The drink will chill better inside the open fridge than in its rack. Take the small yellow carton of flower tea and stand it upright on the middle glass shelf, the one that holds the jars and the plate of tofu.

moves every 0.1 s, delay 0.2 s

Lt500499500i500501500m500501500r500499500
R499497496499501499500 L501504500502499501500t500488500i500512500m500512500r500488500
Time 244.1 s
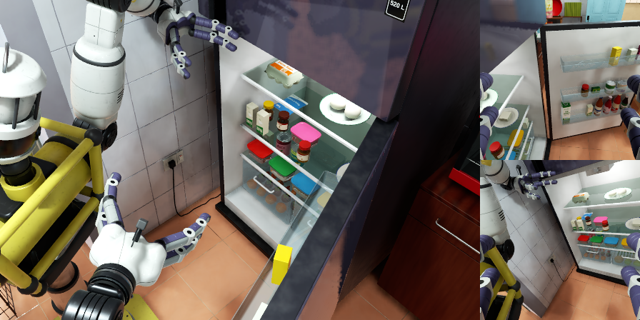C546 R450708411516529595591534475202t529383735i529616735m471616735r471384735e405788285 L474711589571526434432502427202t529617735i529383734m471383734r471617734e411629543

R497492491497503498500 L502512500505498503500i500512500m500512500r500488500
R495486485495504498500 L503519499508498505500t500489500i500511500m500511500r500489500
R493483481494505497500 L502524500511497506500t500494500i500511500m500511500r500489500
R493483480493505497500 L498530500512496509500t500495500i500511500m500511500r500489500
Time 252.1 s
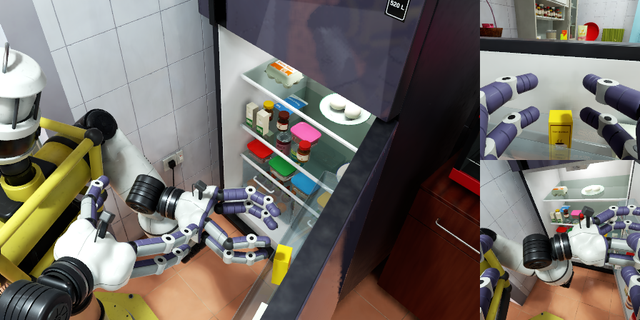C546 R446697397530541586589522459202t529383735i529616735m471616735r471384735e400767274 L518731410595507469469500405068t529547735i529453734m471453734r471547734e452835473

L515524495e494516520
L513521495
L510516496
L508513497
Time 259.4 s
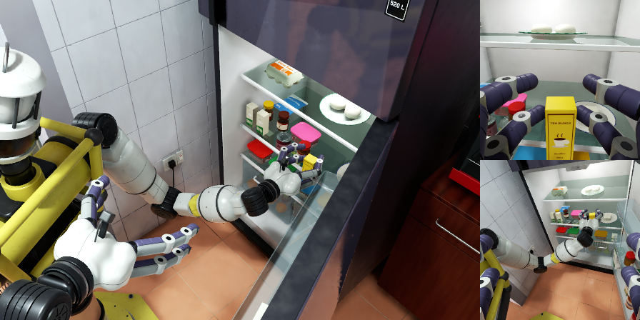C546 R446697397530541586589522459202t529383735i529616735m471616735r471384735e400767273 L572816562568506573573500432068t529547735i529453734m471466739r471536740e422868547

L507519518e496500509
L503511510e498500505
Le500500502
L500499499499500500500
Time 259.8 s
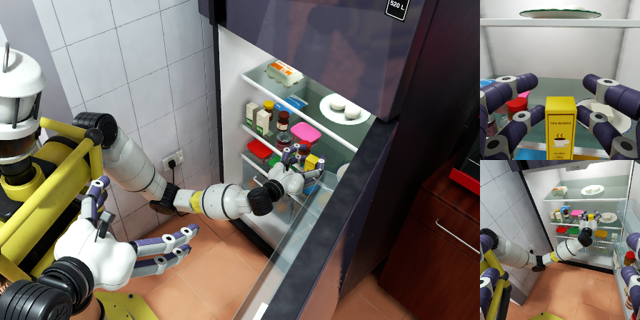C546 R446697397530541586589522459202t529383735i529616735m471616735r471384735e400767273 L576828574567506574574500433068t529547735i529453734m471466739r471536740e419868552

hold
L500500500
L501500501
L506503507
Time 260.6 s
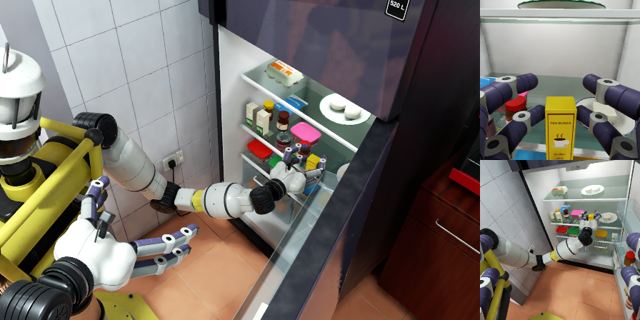C546 R446697397530541586589522459202t529383735i529616735m471616735r471384735e400767274 L579831577567507574574500433068t529547735i529453734m471466739r471536740e420868553

L523511527500501501500e511492514
L522511525e510493512
L520509522e509493510
L515511516e506495508
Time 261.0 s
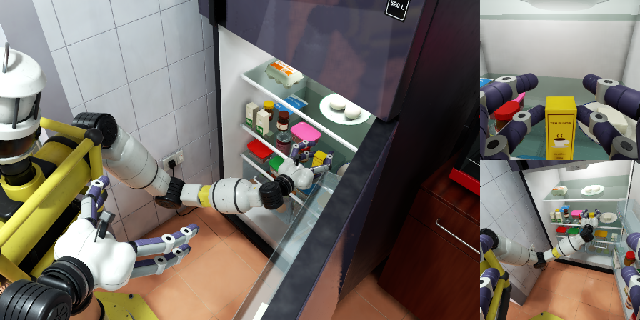C546 R446697397530541586588522459202t529383735i529616735m471616735r471384735e400767273 L589835588566507575575500434068t529547735i529453734m471466739r471536740e425865558

L510513512
L506513507
L504511504
L501506501
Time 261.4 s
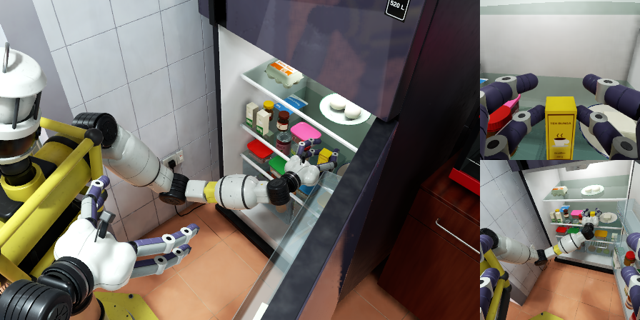C546 R446697397530541586589522459202t529383735i529616735m471616735r471384735e400767273 L595839595566507575575500434068t529547735i529453734m471466739r471536740e429863561

hold
L500505500
hold
Lm500490500r500510500
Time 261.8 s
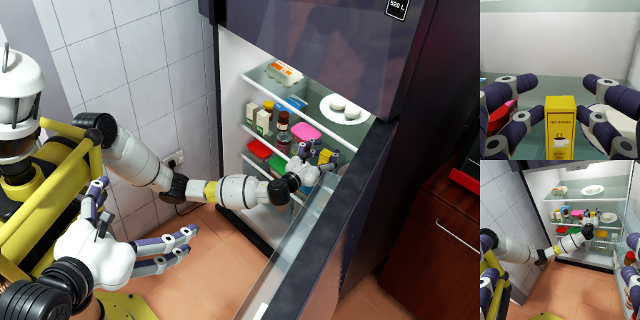C546 R446697397530541586589522459202t529383735i529616735m471616735r471384735e400767273 L596842596567506574574500433068t529547735i529453734m471465740r471536740e428862561

hold
Lr500510500
L500501500m500493499r500507499
Lm500494498r500506498
Lm500494498r500506498
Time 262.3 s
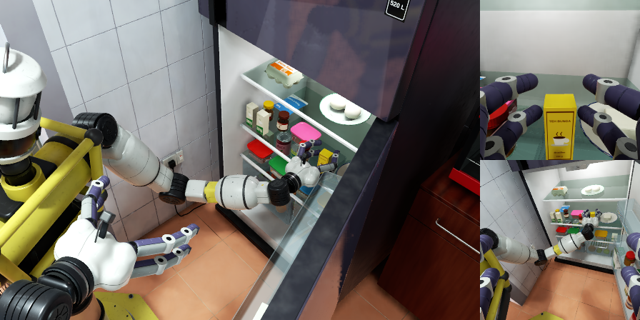C546 R446697397530541586589522459202t529383735i529616735m471616735r471384735e400767273 L597843596567507574574500433068t529547735i529453734m471457740r471545740e428863561

Lm500495498r500505498
Lm500497498r500502498
Lm500500498r500500498
Lm500501498r500498498
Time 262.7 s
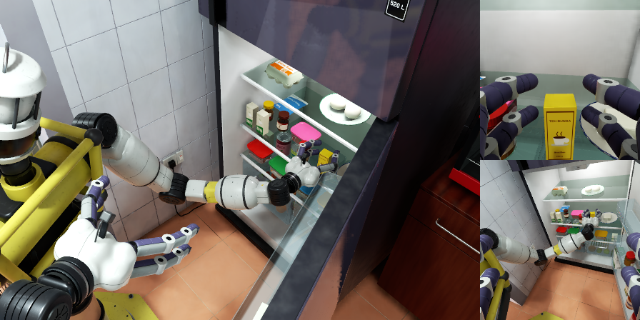C546 R446697397530541586589522459202t529383735i529616735m471616735r471384735e400767274 L597843597567507574574500433068t529547735i529453734m471451738r471550738e428863561

Lr500498498
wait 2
L494497493
L488495486
L482492480e490506494
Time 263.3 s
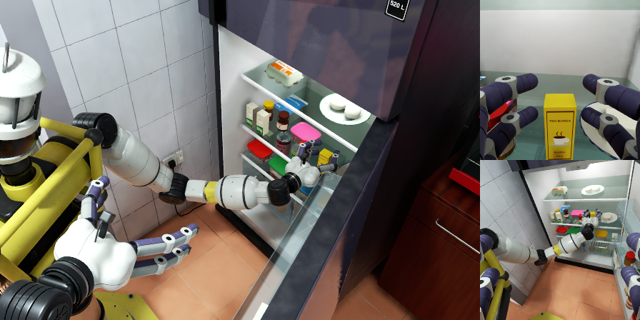C546 R446697397530541586589522459202t529383735i529616735m471616735r471384735e400767274 L597843597567507574574500433068t529547735i529453734m471451735r471549735e428863561

L480491477e489506493
L476489473e488508490
L473489469e487509487
L471488467e486509485
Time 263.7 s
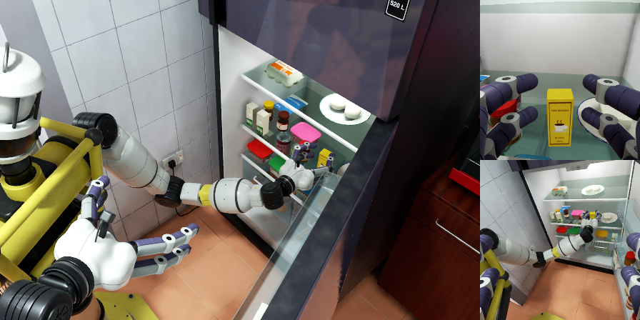C546 R446697397530541586589522459202t529383735i529616735m471616735r471384735e400767274 L589840588567508574574500432068t529547735i529453734m471451735r471549735e424865559

L473487469e488507484
L475489471e489507484
L477491475e491506486
L482492479e494504488
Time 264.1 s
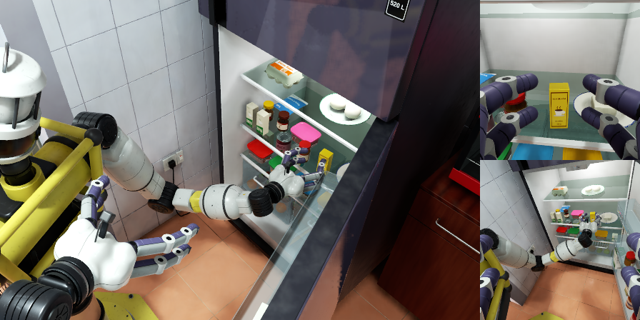C546 R446697397530541586589522459202t529383735i529616735m471616735r471384735e400767274 L576835574568508573573500432068t529547735i529453734m471451735r471549735e417869554

L486494483
L492496491
hold
hold
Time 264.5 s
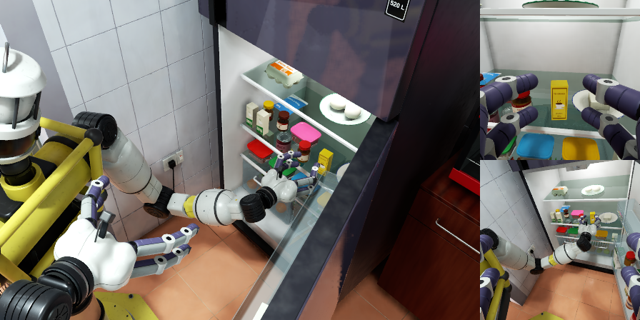C546 R446697397530541586589522459202t529383735i529616735m471616735r471384735e400767274 L569832566567508574574500432068t529547735i529453734m471451735r471549735e413871549

hold
hold
hold
hold
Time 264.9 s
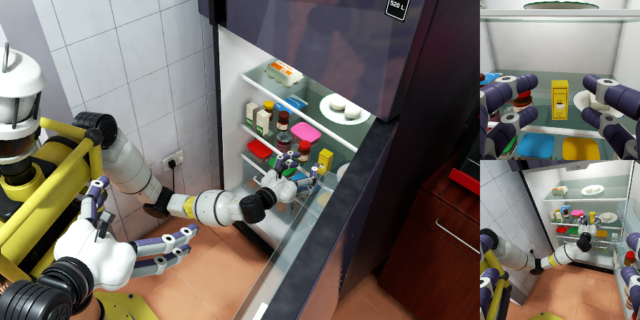C546 R446697397530541586589522459202t529383735i529616735m471616735r471384735e400767273 L569832566567507574574500433068t529547735i529453734m471451735r471549735e413871549

hold
hold
hold
hold
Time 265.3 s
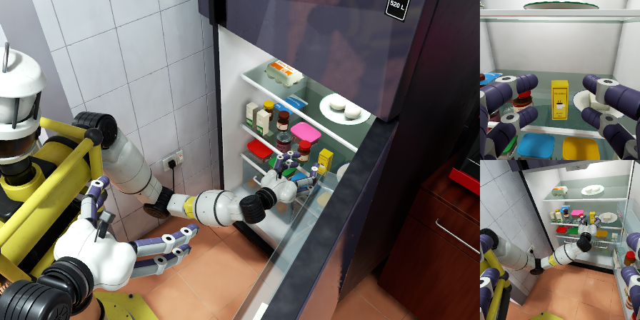C546 R446697397530541586589522459202t529383735i529616735m471616735r471384735e400767273 L569832566567507574574500433068t529547735i529453734m471451735r471549735e413871549

hold
hold
hold
hold
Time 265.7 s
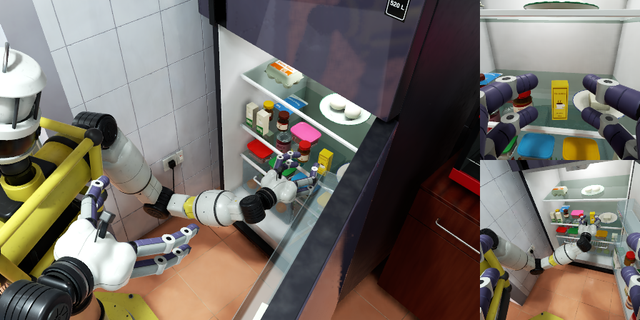C546 R446697397530541586589522459202t529383735i529616735m471616735r471384735e400767273 L569832566567507574574500433068t529547735i529453734m471451735r471549735e413871549

done
